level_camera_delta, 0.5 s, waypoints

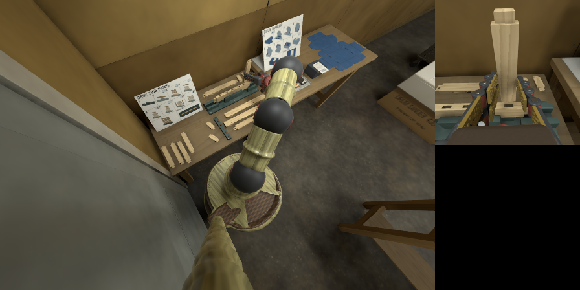R 237 822 937, -47 43 77, 85 -1 52, 33. Base. Camera 1041, 0 92 39, 100 0 0

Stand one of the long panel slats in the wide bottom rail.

R498508502501501500491
